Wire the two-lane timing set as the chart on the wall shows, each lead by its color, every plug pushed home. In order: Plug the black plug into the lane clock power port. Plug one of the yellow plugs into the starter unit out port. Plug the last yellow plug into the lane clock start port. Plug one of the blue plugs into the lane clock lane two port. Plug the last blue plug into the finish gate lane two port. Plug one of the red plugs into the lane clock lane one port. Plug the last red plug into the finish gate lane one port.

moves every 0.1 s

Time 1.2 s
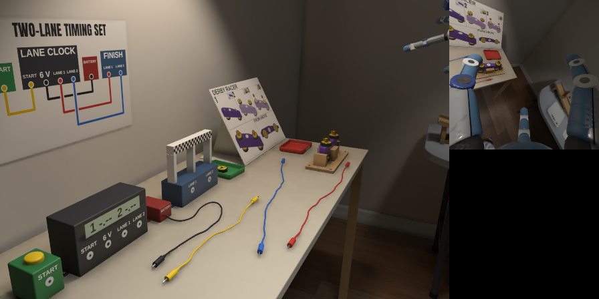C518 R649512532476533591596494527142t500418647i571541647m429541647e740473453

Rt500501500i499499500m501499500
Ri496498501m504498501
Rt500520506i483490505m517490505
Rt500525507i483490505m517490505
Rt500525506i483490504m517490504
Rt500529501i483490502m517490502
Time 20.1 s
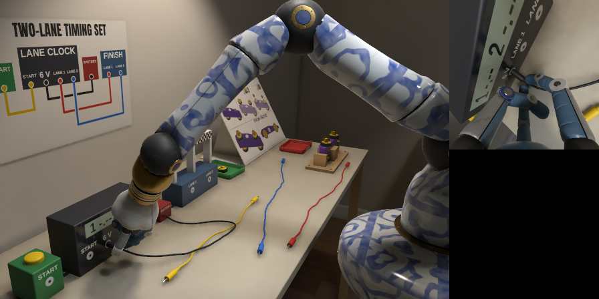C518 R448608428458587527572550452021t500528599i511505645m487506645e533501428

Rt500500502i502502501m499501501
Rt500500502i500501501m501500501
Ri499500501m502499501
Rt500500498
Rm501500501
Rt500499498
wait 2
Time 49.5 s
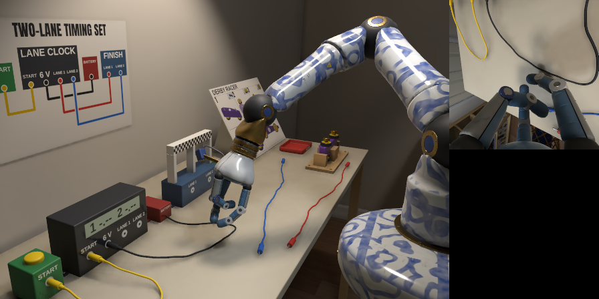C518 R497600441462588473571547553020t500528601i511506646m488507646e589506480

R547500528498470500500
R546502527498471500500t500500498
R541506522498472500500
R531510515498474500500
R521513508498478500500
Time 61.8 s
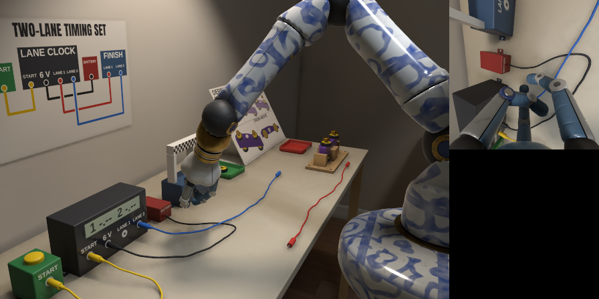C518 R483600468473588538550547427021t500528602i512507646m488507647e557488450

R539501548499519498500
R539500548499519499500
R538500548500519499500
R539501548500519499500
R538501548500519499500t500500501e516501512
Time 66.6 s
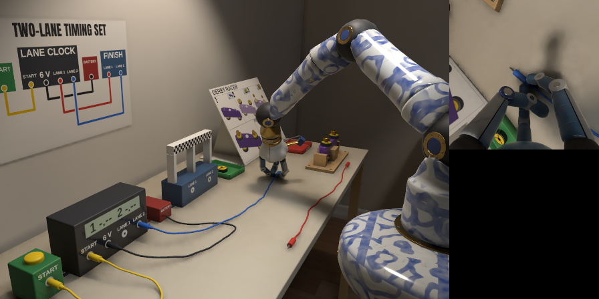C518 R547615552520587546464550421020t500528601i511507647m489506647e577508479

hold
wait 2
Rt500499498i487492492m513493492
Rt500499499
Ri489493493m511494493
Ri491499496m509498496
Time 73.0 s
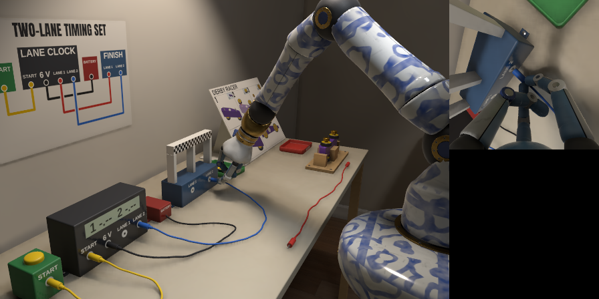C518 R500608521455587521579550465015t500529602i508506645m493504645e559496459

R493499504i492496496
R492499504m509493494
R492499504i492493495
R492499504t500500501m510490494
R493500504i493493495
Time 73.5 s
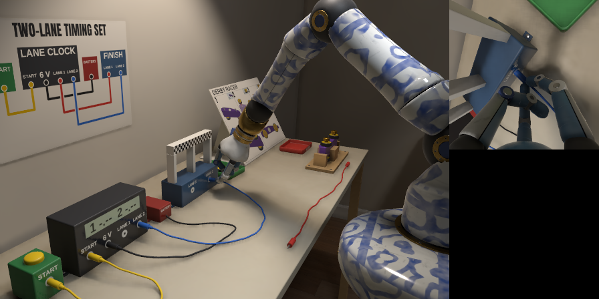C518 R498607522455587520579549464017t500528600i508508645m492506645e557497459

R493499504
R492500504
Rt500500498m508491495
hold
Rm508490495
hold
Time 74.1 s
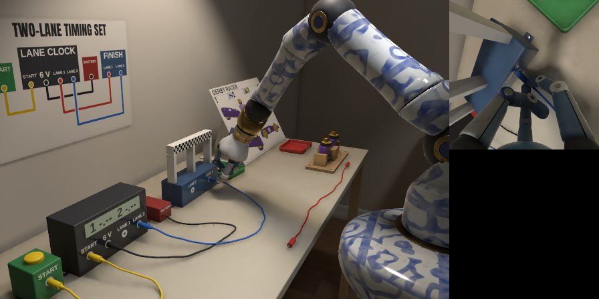C518 R498607522455587520579549464019t500528599i508510645m492509646e556497459

R494501503
R499502500t500500501m507492496
R504504497
R506504497
R505502497t500501502i493496496m506498497
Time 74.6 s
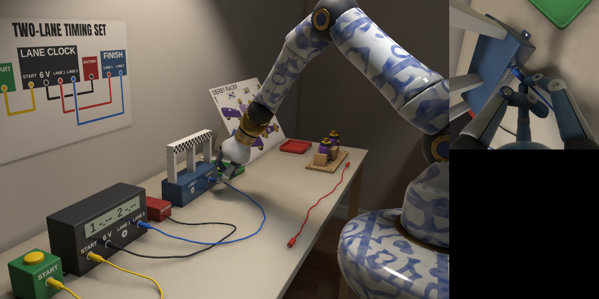C518 R499608521454587521579550465014t500528600i508503644m492502645e558496460

R503501498i493500497m506501498
Rt500500499i494502498
Rm505500499
Ri496502499m504498498
Ri508504501m494504500
Ri506504500
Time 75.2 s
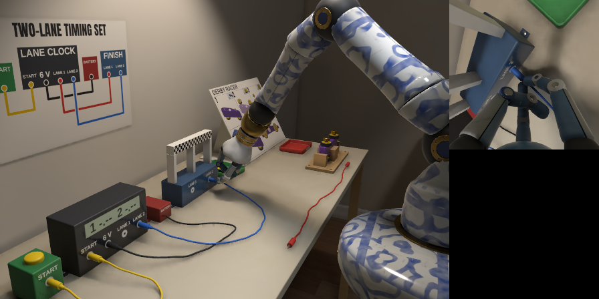C518 R500608521454587521579550464013t500528599i508503643m493501645e559496460

Rt500500501
Ri505503501m496504500
Rt500500502i501501502m499502501
Rt500500502i499500502m500501501
Rm501500502
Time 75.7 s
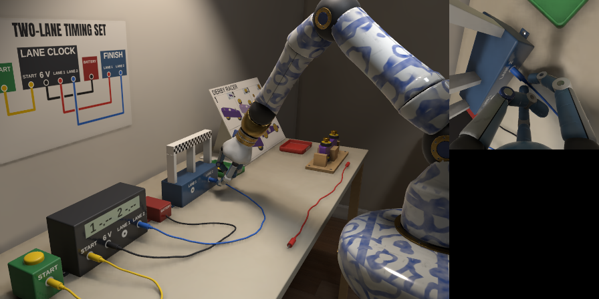C518 R500608521454587521579550464023t500528601i514508645m487507646e559496460

Rt500500498i498499501
hold
hold
R509490495500495500500
R519481488500488500500
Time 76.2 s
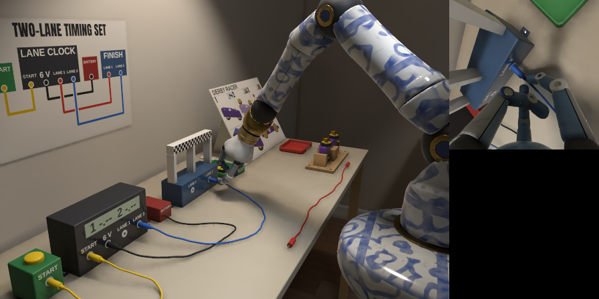C518 R502606519453587519581550468021t500528599i512507646m488507647e560495460

R529478477500481500500t500500501
R532483467500476500500
R533489461499474500500t500500502
R532495458499473499500t500500502
R530499457499472498500
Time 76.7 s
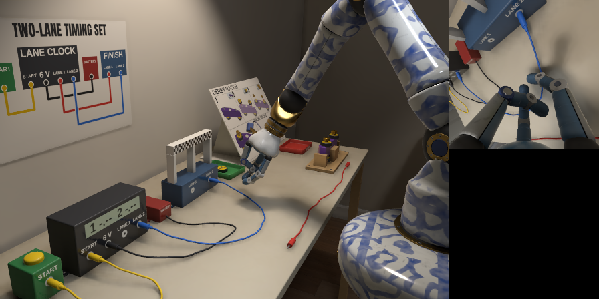C518 R518600500451587499587549505021t500528602i512507646m488507647e575484457

R529500456499472498500
R529500456499472498500t500500498
R530500456499472498500t500500497
R530500456499473498500
R530500457499473499500t500500499
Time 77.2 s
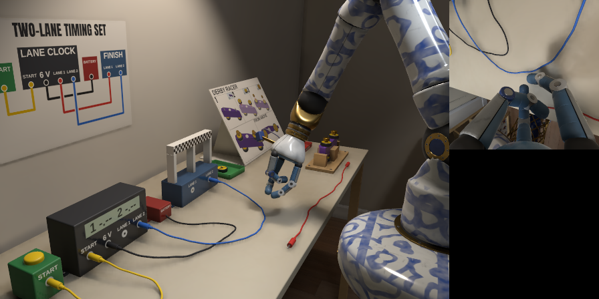C518 R533600477459588477576547545021t500528599i512507646m488507647e581478452

R528502457499472500500t500500501
R526504459498473500500
R521507465498476501500t500500502
R515511471498478501500t500500502
R508514478497482500500t500500502
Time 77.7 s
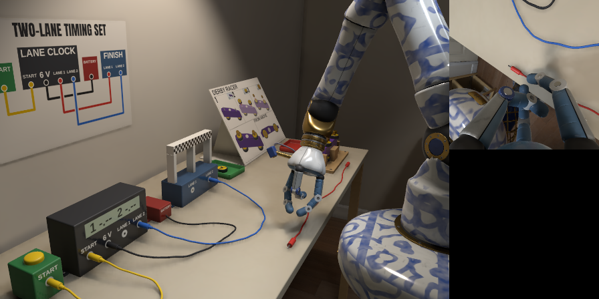C518 R544604458472587460549549572021t500528602i512507646m488507647e583477451

R503515485498487500500
R500512491499491500500t500500498
R500509495500494500500
R499505498500497500500
hold
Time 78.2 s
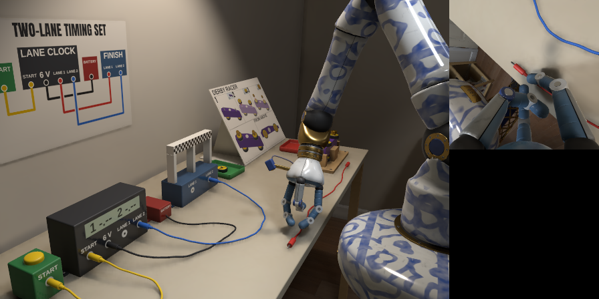C518 R544609454477587456540550577021t500528600i512507646m488507647e580481455

R500500500
Rt500500501
hold
Rt500500502
R500501499
R499508495500501500500
R497514491500502500500t500500498
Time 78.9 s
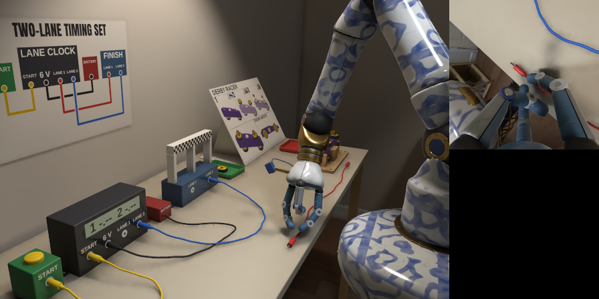C518 R544611453477587456540550577021t500528602i512507646m488507647e580482456

R497514491500502500500
R498511493500502500500
R499508496
R499507497
R499504498t500500501
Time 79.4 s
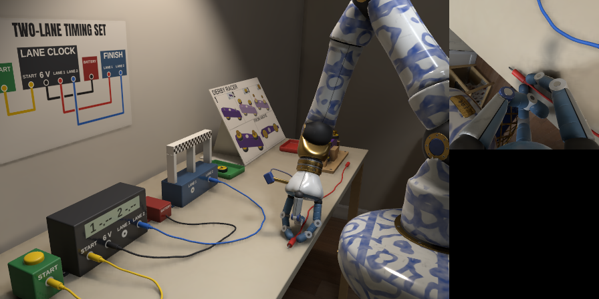C518 R543616450476587456542550576019t500528600i511505645m489505646e578485460

R499504499i500502501m499503501
Rt500500502i501504503m498505502
Rt500500502i501506503m496508503
Ri501508503m496511504
Rt500500498i502511504m496513504
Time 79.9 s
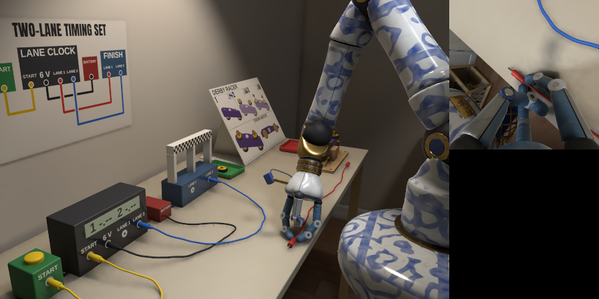C518 R543616450475587456542550576018t500528602i510504646m489505645e578485460

Rt500499497i504513504m496514504
R500502500
R500502500
hold
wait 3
R500502501
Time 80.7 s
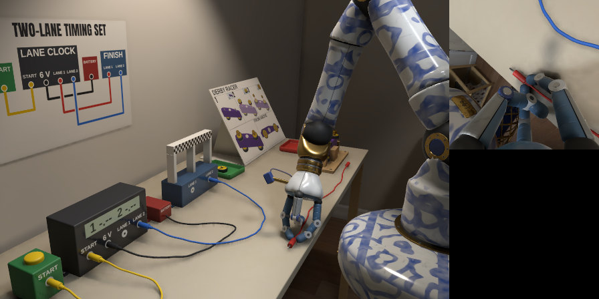C518 R543615450475586456542550576019t500527599i510507646m490507646e578485460

R500501501
hold
hold
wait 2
Ri495495499m505494499
Ri488490492m512490492
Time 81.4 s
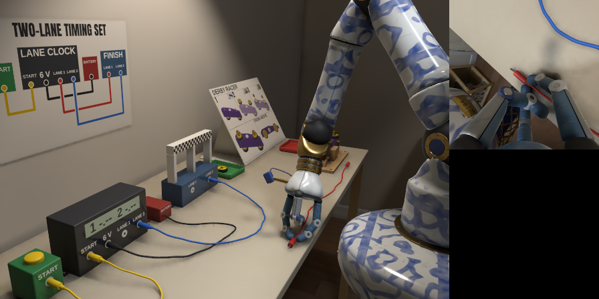C518 R543615450476586456542550576020t500527599i510508647m490509647e578484459

Rt500501501i488491492
Rt500501502i490495494m510495494
R500499500t500501502i492500496m508499496
Rm508500497
Rt500499498m508499496
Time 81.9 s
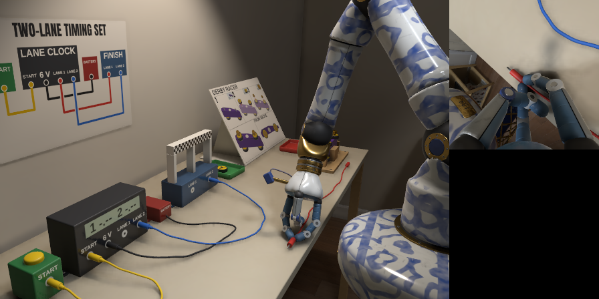C518 R543616450476587456542550576014t500528601i508501645m492502644e578485460

hold
hold
hold
R496487493500505500500
R490475484501510499500
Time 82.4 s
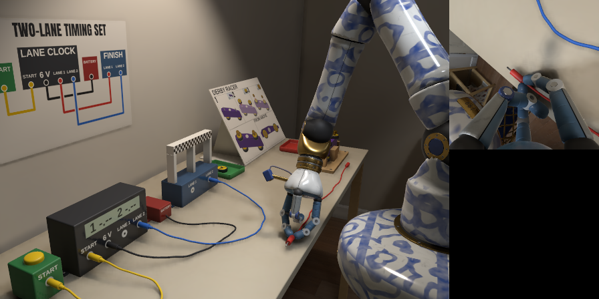C518 R541612448474587458546550574013t500527599i508502645m492502644e579483458

R481472468503516498500
R473476455504520497500
R468482448505521495500
R466487448505521494500
R467490451504521494500
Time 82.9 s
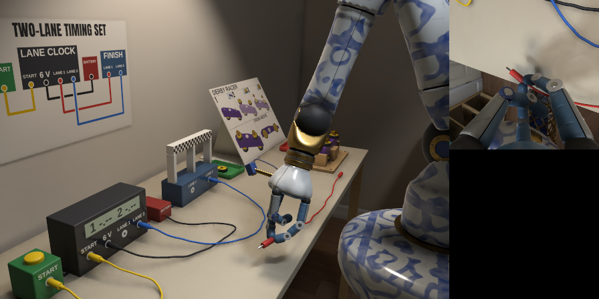C518 R525602425469592476573539556013t500527599i508502645m492502644e577471434

R471491456504520495500
R469493465503519496500
R466496477502520496500
R464498486502521496500
R458499497502523497500
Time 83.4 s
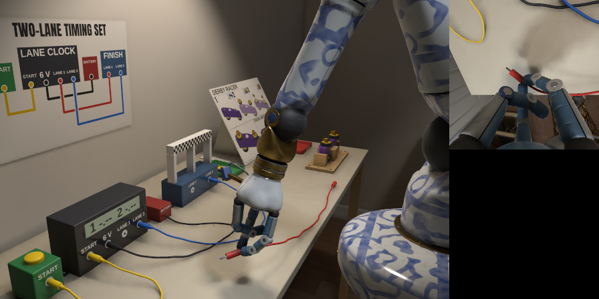C518 R508600412471595491591530527013t500527599i508502645m492502644e568470413

R451503509501526497500
R447506520501528500500
R447508525501529504500
R451508527502528509500
R454509527503526514500
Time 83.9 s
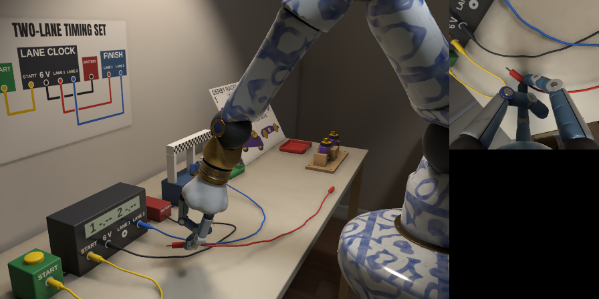C518 R483603422467594506593533485013t500527599i508502645m492502644e551480400

R457510525504523515500
R460511523505520514500
R466510519504515510500
R474509515503512506500
R482507511502508503500
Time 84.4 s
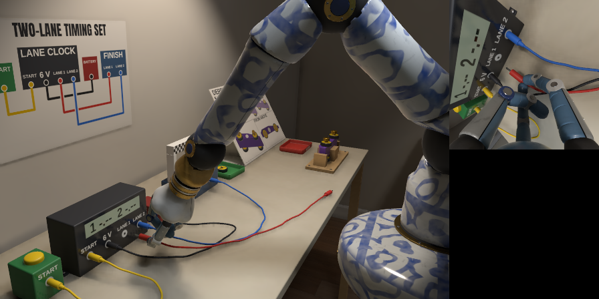C518 R463608435454585525575552459013t500527599i508502645m492502644e539491396

R487505507501505502500
R493503505
R497501503500502501500
hold
hold
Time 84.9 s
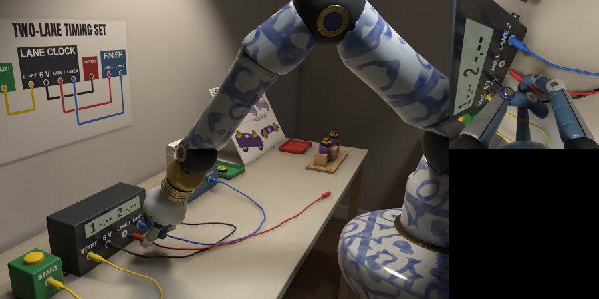C518 R460609436454585527572553456013t500527599i508502645m492502644e536495393

hold
R495501503499501498500
R490499504498502496500e492521472
R490498503499502497500
R494498501
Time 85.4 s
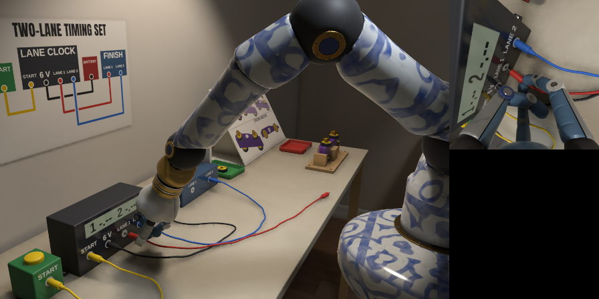C518 R457608437458587527573550454013t500527599i508502645m492502644e534501385

R497500502
R497500502
hold
R499499502
hold
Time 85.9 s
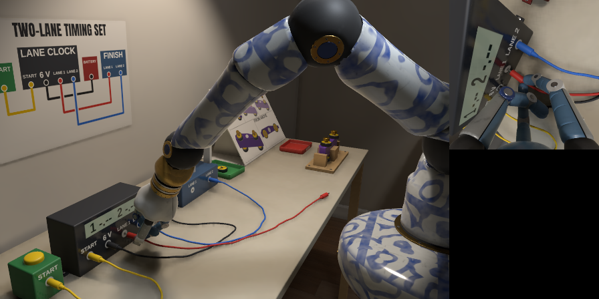C518 R456608438458587527573550454013t500527599i508502645m492503644e533502385

hold
R499500500
hold
hold
R497499501
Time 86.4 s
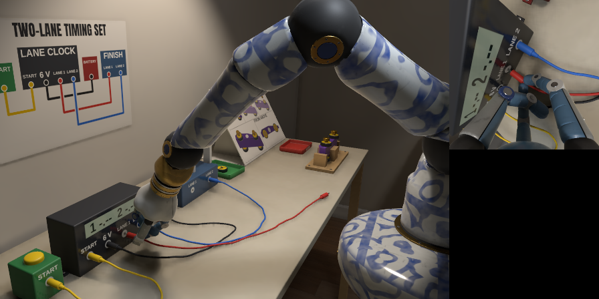C518 R456608438458587527573550454014t500527599i508503645m492503644e533502385

R494498503
R493498504
R493499504
R493499504
R493498504
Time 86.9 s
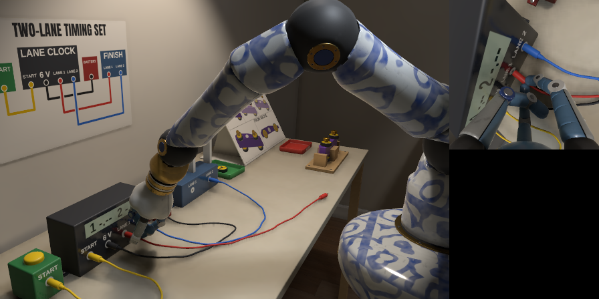C518 R454608439458587527573550454016t500527599i508506645m492506645e532504385

R493499505500500501500t500500499
R493499505i492494495m507493495
R492499505i492492495m507491495
R492499505t500500501
R493500504
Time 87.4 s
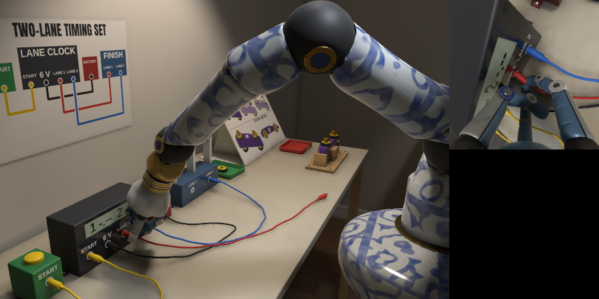C518 R452607440458587526573549453018t500527598i509508646m492509645e531505385

R493499504t500501502
hold
hold
hold
hold
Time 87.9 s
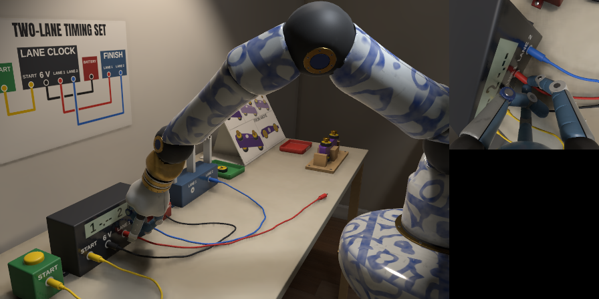C518 R452607440458587526574549453020t500528601i509510646m493510645e531505385

R500502501
R504504498
R506504497
R505501497i492496496m507495496
R503500498m507498496
